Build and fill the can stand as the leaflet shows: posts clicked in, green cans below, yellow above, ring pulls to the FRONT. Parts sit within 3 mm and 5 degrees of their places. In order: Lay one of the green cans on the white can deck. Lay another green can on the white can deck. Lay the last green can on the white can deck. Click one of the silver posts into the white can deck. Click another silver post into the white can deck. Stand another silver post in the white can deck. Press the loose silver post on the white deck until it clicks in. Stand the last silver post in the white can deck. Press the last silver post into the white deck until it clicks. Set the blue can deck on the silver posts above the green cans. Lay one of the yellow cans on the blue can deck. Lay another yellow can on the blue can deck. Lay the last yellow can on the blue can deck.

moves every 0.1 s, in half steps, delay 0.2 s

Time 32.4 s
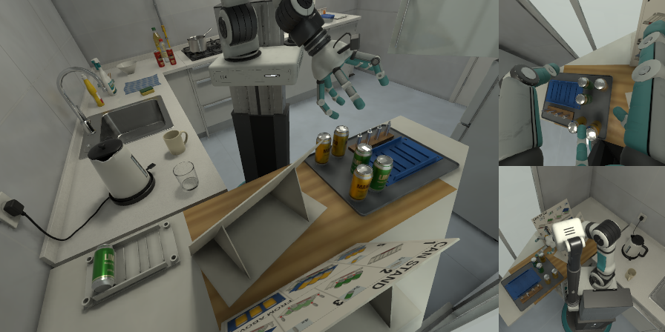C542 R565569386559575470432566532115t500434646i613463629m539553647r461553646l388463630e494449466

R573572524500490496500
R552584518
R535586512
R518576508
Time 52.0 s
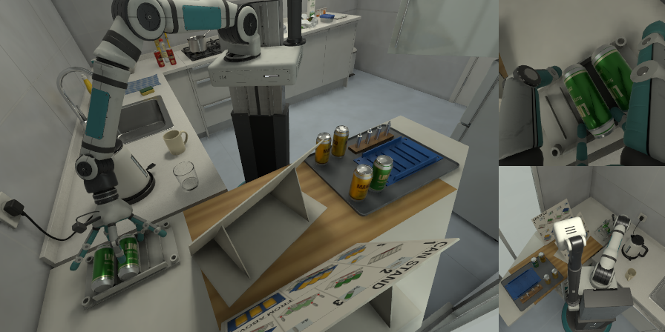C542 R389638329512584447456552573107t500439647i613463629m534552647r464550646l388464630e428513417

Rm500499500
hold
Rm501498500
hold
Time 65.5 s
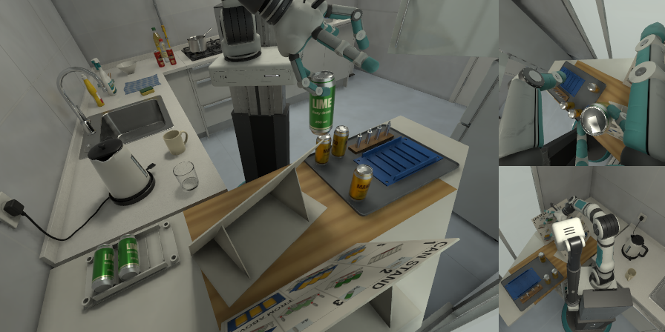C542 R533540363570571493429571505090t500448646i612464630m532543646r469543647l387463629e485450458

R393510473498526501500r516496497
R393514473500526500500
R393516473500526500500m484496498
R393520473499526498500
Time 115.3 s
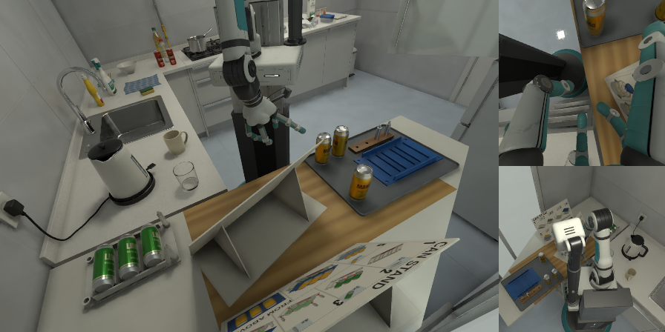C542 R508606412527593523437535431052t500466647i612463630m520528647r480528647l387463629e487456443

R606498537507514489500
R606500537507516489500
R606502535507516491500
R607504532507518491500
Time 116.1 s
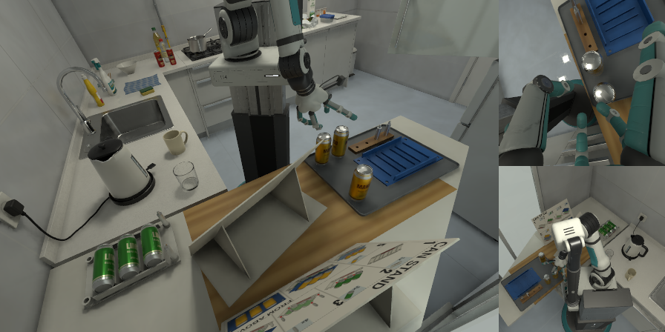C542 R555607427543587525429550451052t500466647i612463630m520528647r480528647l387463629e507458445

R611508523506526490500
R611510523506528490500
R611512523505528488500
R610514521505530488500
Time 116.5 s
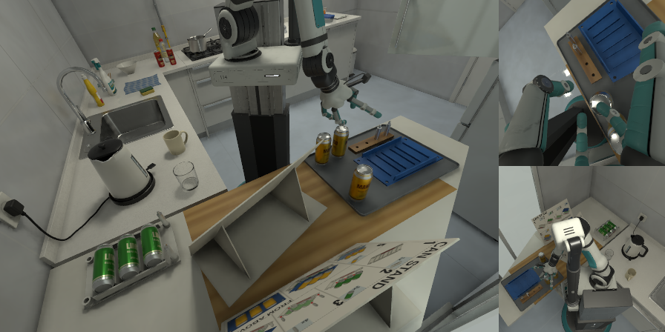C542 R578609433553582521424557467052t500466647i612463630m520528647r480528647l387463629e519462446

R609518519505530488500
R608522518505532488500
R604526515505530488500
R587530514501524490500
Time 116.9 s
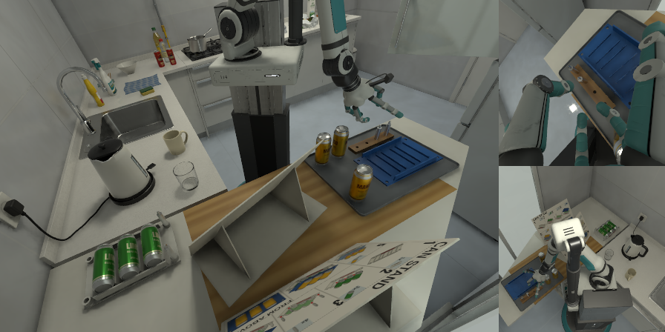C542 R605613437563577510424564488052t500466647i612463630m520528647r480528647l387463629e533469450

R566532510500516493500
R540526504
R517520501
R503510498
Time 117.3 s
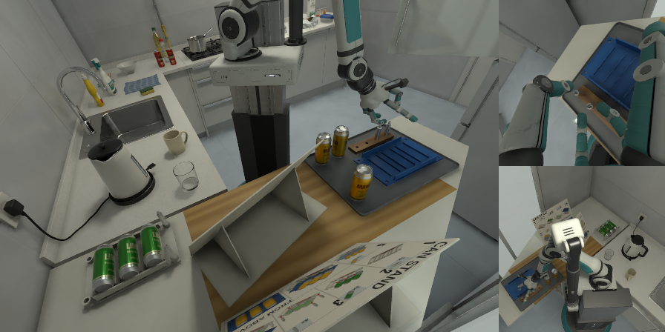C542 R617619439566575505425567496052t500466647i612463630m520528647r480528647l387463629e543477452

hold
hold
R498498501
hold
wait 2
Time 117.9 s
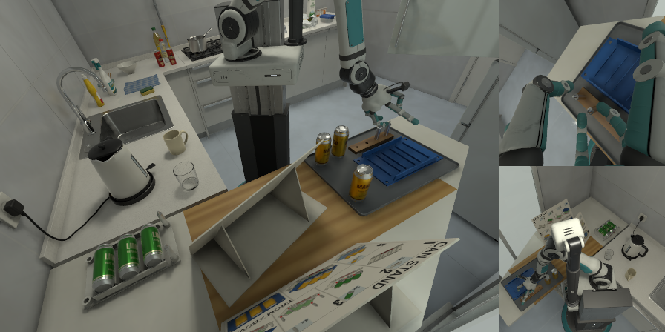C542 R618621439567574505426567496052t500466647i612463630m520528647r480528647l387463629e544478452

hold
R496498500
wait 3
R496514509
R497528518
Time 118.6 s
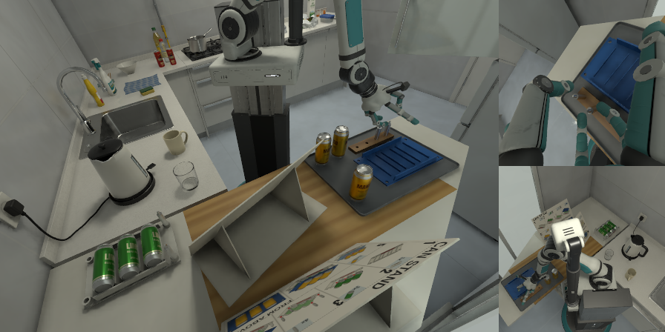C542 R617621439567574505426567496052t500466647i612463630m520528647r480528647l387463629e544478452

R498534520
R497532515497500499500
R495532508
R497532502500500500500
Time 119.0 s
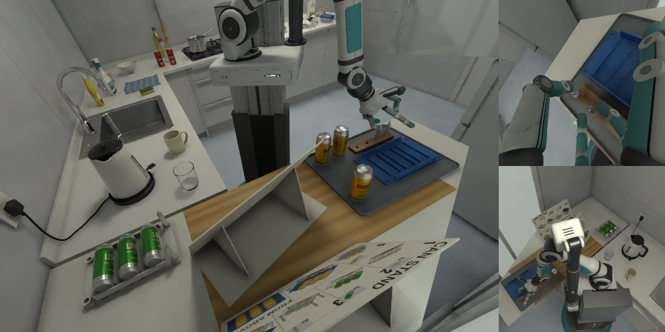C542 R617627443567574504426567495052t500466647i612463630m520528647r480528647l387463629e549483452

R497524499
R498514501
R497506502
R498502501
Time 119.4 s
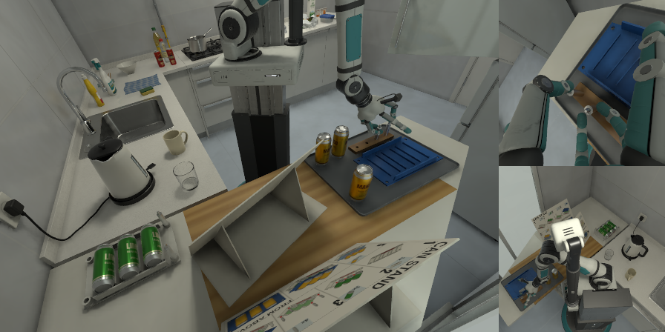C542 R617633443567574504426567495052t500466647i612463630m520528647r480528647l387463629e552487451

hold
Rt500502500m499499500r501498500
hold
Rt500505498i497501503m497496498r503496498l502501502
Rt500502500i501500500m499498500r501498500l501500500
Rt500502499i499500500r501498499
Rt500499501i501500499m501501501r500500501l499500499
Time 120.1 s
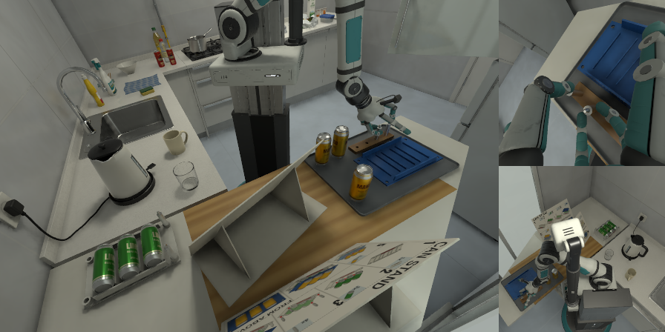C542 R617633443567574504426567495046t500469646i612464630m518525646r482525646l388464630e552488451

Rt500502501m498498501r501498501
Rt500501500m499498500r501499500
Rt500501500i503499497m499499500r501499500
Rt500501499m499499499r501499499
Rt500501500m499498500r501499500
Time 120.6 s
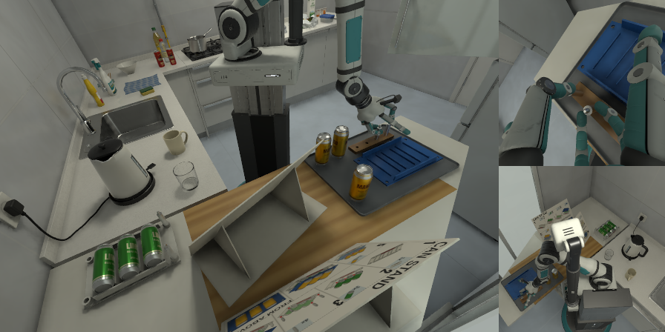C542 R617633443567574504426567495042t500471646i610464632m517524646r483523646l387464629e552488451

Rt500500501m500499500
Rt500503499i501500499m498497499r502497499l502500502
Rt500500501i503499497m499499500r500499500l500499500
Rt500501500i503499497m499500500
Rt500503499i502499498m499499499r501498499l501500500
Rt500501500i503499497m500500501r501500500l500500499
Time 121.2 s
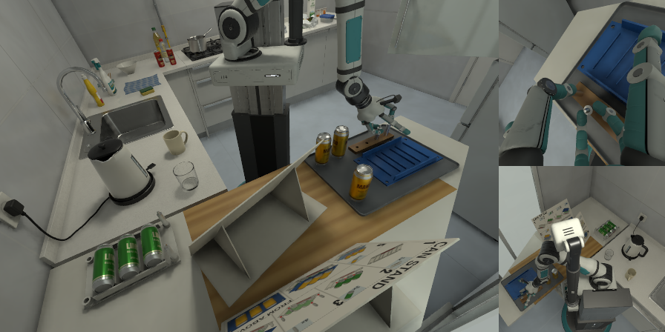C542 R617633443567574504426567495038t500472646i610464632m516522646r484522646l388463630e552488451

Rt500502500m499499500r501499500l499500500
Rt500503499i500500499m498497499r502498499l503501503
Rt500506498i497501503m497496498r503496499l504502504
R496498500t500505498i494502505m497496498r503496498l506502505
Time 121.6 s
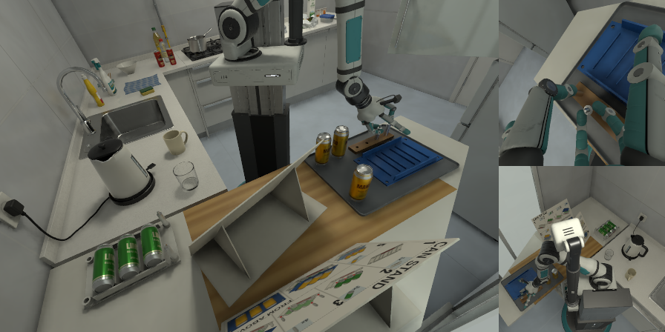C542 R617633443567574504426567495036t500474646i610464632m516521646r484521646l388463629e552488451

Ri494502505l506502505
Rt500502499i495502504m497497499r503498499l506502505
Ri495502503r503498499l506502504
Ri497501502l506502504
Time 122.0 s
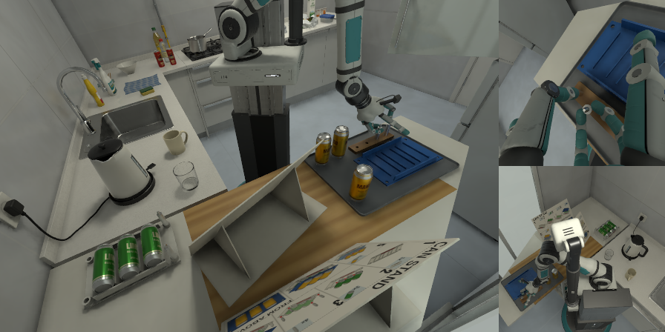C542 R617633443567574504426567495028t500480644i603466638m515518645r485518645l395466636e552488450

Rt500501500i498501502m497498499l506502504
Ri495501503l506502504
Ri497501502l507502504
Rt500501500i499500500l507502504
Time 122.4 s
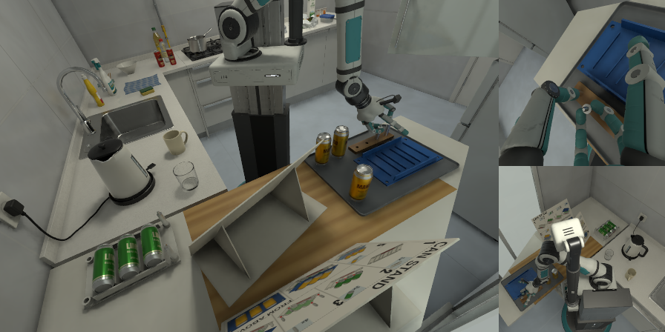C542 R617633443567574504426567495026t500481644i601467639m514517645r486517645l401468640e552488450

Ri505499497r503498499l506502503
R498500501l505502502
Rm496498499
Rt500495503i516495487m499503502r501503502l478493485
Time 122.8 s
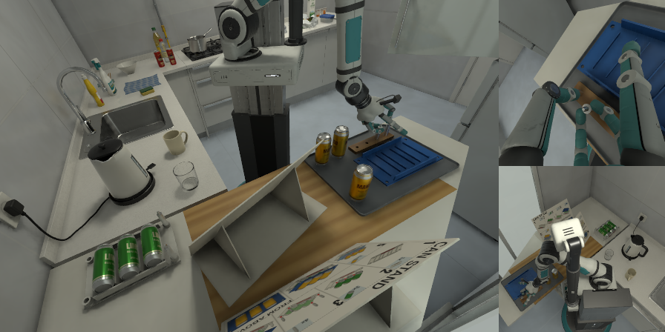C542 R617633443567574504426567495025t500482644i596469643m514517645r486516645l409470644e552488450

Ri514495488r501504502l480494488
Rm499503501r501504502l482494488
Rm499502500l492497493
Rr502502500
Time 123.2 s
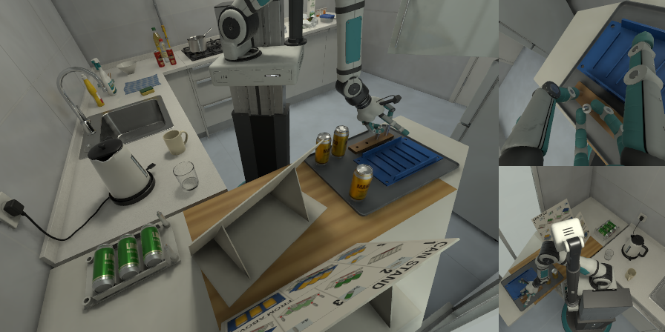C542 R617633443567574504426567495031t500478646i608465633m515519647r485519647l393465634e552488450

R497496499l497499497
R497482499m498501500
R498464501
R497450499m497499499r502500500
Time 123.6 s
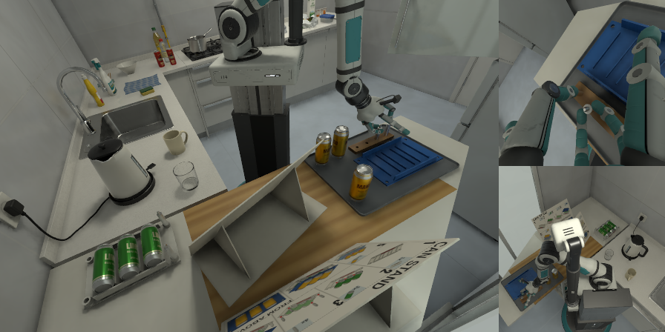C542 R617633443567574504426567495033t500477647i609465633m515520647r485520647l388463629e551487451

R494440497r502499500
R483422491m497498499r503498499
R473406486m497498499
R454406476500498500500
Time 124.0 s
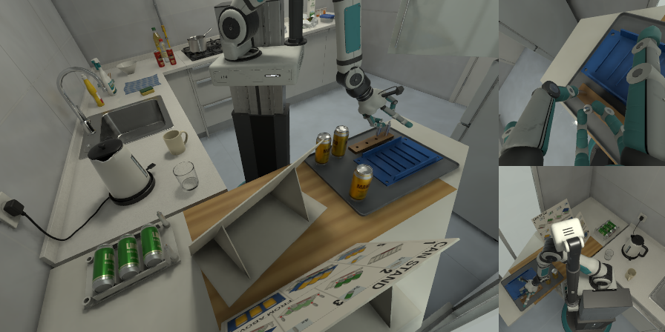C542 R615619442567574504426567495033t500477647i609465633m514521647r485521648l387463629e543476453

R439412468m497498498r503498498
R428424461500496500500m497498498r503498498
R421436456500494500500
R413448451
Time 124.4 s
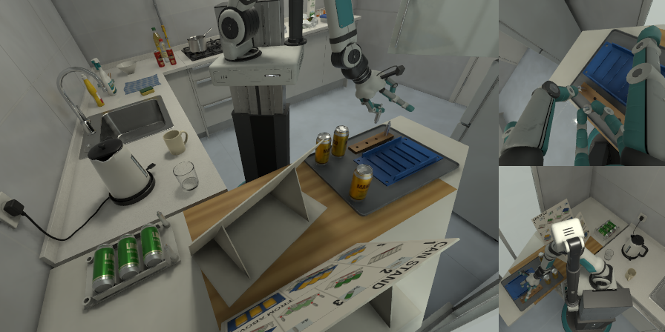C542 R606603437567574505426567494032t500477647i609465632m514519647r486520647l387463629e525462455

R410454451500496500500
R408462450500496500500m497499499r504499499
R405468449500496500500
R404474448
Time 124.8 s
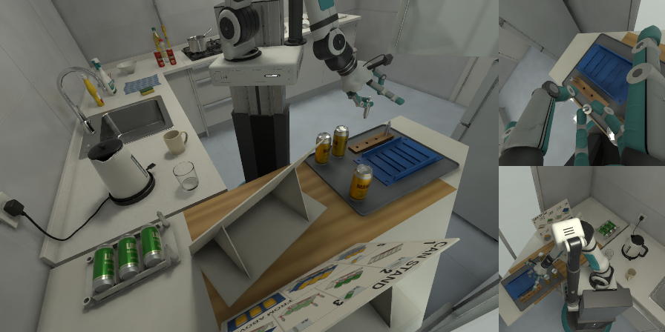C542 R587592426567574507426567492031t500477647i609465632m514519646r486519646l387463629e509455456

R403478446501498502500
R401482447
R401484447500500500500
R401488447500502500500m496499500
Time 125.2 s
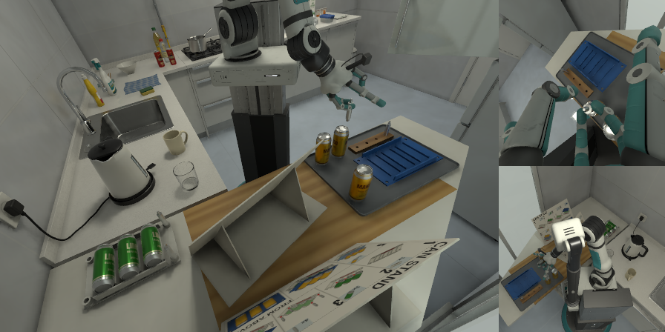C542 R567586415566574508426567490031t500477647i609465632m514519646r486519647l387463629e498452455

R403490446500504500500
R403494446500504500500
R403496446500506500500
R401498447501508502500
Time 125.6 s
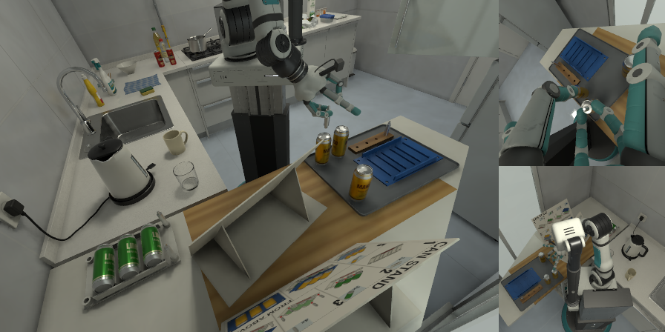C542 R546584403567574507426567492031t500477647i609465632m514519647r486519647l387463629e490452452

R401498447500510500500m496500498r504500499
R401500447500510500500
R401502447500512500500
R402502444498514501500r505500499
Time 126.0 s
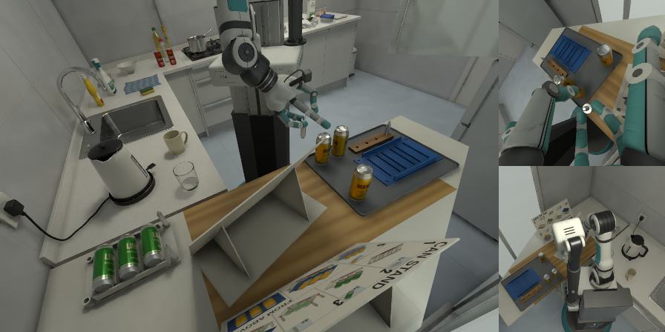C542 R525584391567574503426567497031t500477647i609465632m514519647r486519647l387463629e483454447

R401504447498516501500
R402506449500518500500
R402508449501520502500
R402508449499522503500r504499499
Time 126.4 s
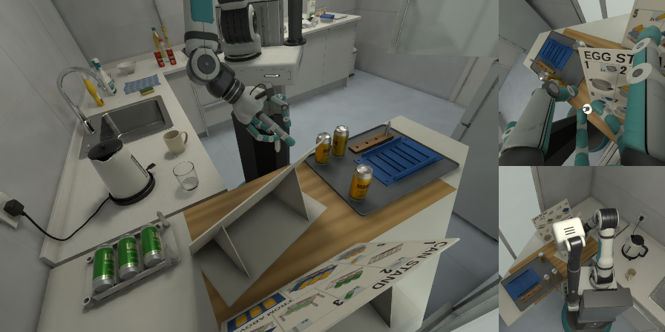C542 R504585379567574496426567504031t500477647i609465632m514519647r486519647l387463629e474458441

R403508450498524501500m495499499
R402510451500526500500
R402510451500526500500
R403512450498528501500
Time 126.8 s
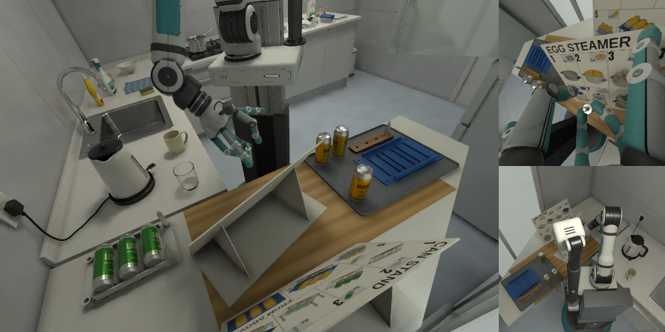C542 R484587367566574485428567517031t500477647i609465632m514519647r486520647l387463629e465462436

R405512449498530501500m495499498
R405514449498532501500r504498498
R403514450499534503500
R404516452501536502500r505498498
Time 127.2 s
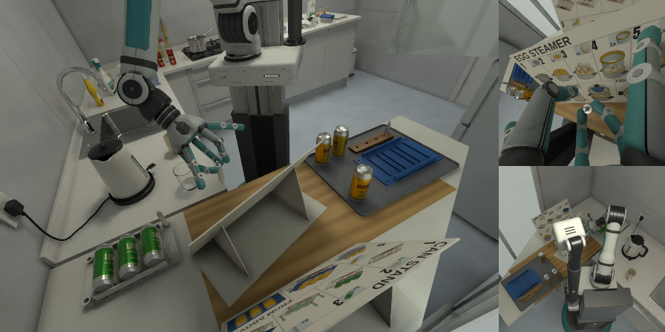C542 R463590355561574472433567531031t500477647i609465632m514519647r486520647l387463629e456468432

R406516451500538500500
R406518451498540501500
R406518451498540501500
R406518451498542501500
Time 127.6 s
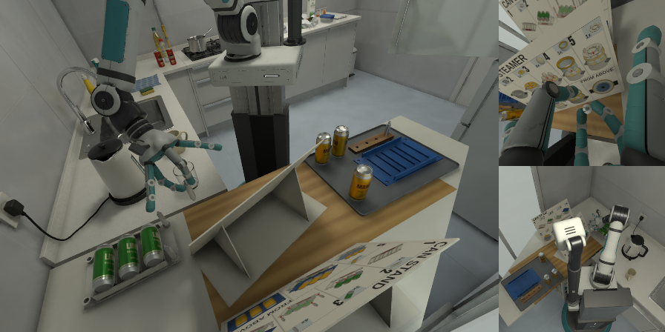C542 R442594344552574457444567548031t500477647i609465632m514519646r486519646l387463629e448474429

R408520450499544503500r505499499
R408522450501544502500
R409522449500546500500
R409524449498548501500
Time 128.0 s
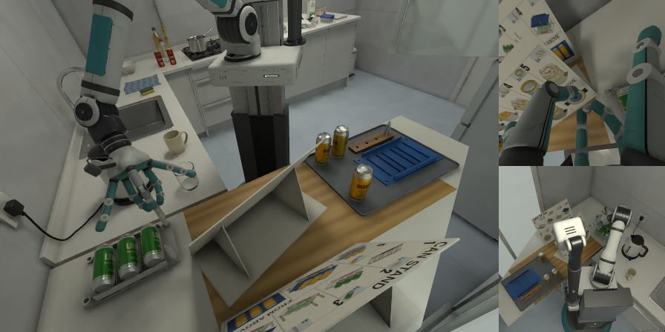C542 R419599331534575442463567565031t500477647i609465632m514519646r486519647l387463629e442481426

R410526451499548503500
R410526451499550503500m495500499
R410528451499552503500
R412532450498552501500
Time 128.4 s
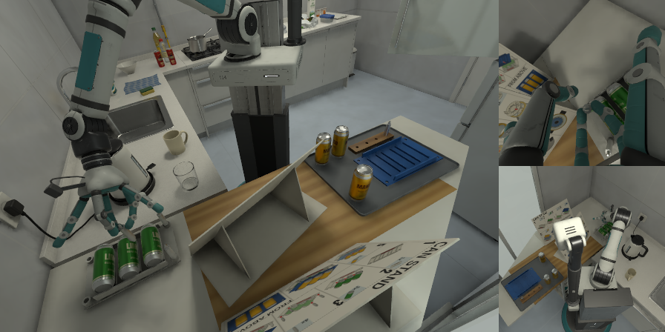C542 R401604321515575435484567573031t500477647i609465632m514519646r486519647l387463629e438490421

R415534450498552501500r505500498
R425532456499548503500
R437530460499540503500
R447530466499528503500m494499499
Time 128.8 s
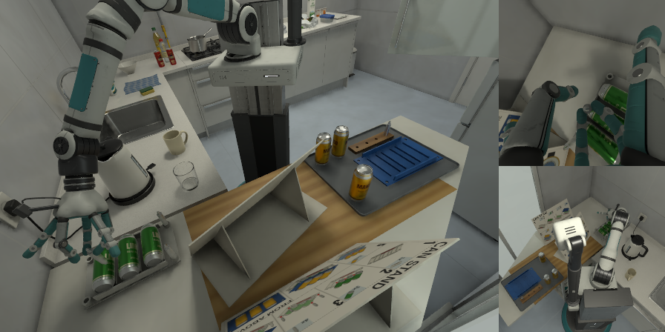C542 R382612310490574434512567573031t500477647i609465632m514519647r486519647l387463629e435503415

R456534473501518502500
R469528483
R486520492498504501500m495498498
R496508498
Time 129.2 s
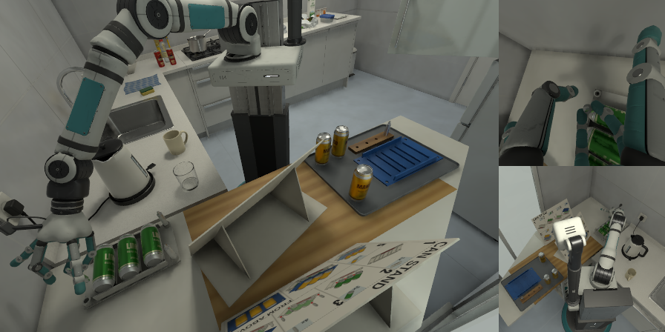C542 R370619303478575438525566571031t500477647i609465632m514520647r486519646l387463629e434516411

R501502502
hold
Rm495499498r506499499
hold
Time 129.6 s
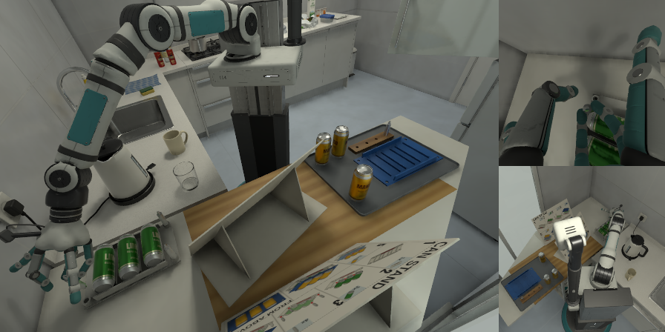C542 R369621302477574437526567570031t500477647i609465632m514519647r486519646l387463629e433518411

hold
Rm495499498r506498498
hold
R505496504
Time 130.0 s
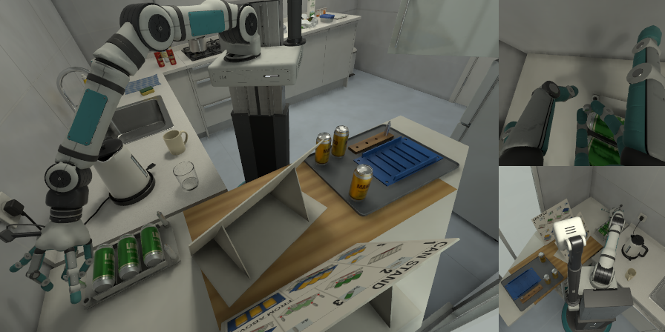C542 R369621302477574437525567570031t500477647i609465632m514519647r486519647l387463629e433518411

hold
hold
R502498503
hold
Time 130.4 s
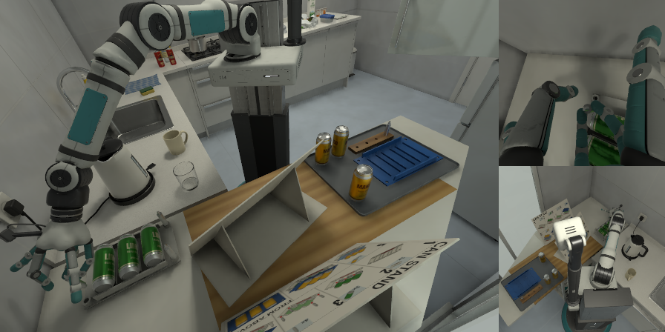C542 R369621302477574437525567570031t500477647i609465632m514519647r486519647l387463629e434518411

hold
R498504489
R493512476500498500500r506499497
R492520475
R494520482
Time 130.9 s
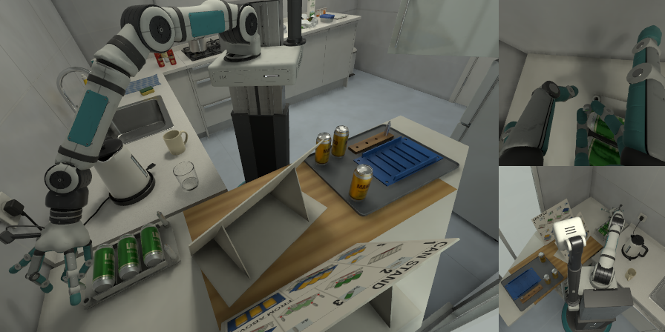C542 R369622300477574437525567570031t500477647i609465632m514519647r486519647l387463629e433522410

R499520491r506499498
R502522499
R502520503
R502518503r506499499
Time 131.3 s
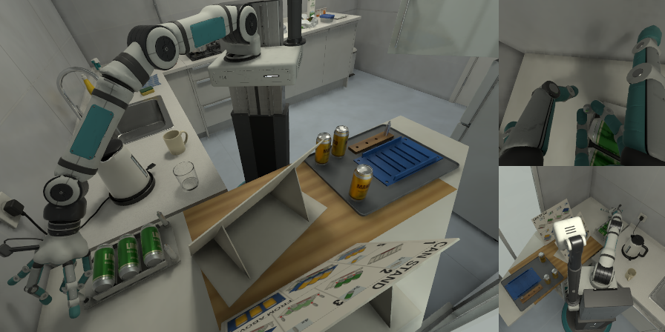C542 R368628297477574437525567570031t500477647i609465632m514519646r486519646l387463629e433530409

R501512502
R501510502
hold
R502500503
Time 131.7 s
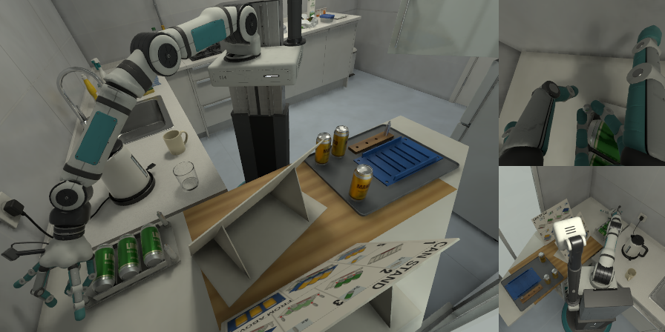C542 R368631297477574437525567570031t500477647i609465632m514519646r486519647l387463629e433534409

hold
hold
hold
Rt500496500m497502499r504501499
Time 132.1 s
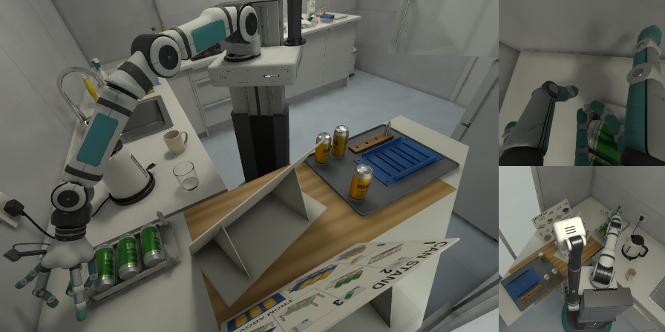C542 R368632297477574437525567570031t500477647i609465632m514519646r486519647l387463629e433534409

R499496503r504502499
Rm497503499
Rm497502499r503502498
Rt500498500m498503499r501503498
R501496502t500496500m500504499r499504499
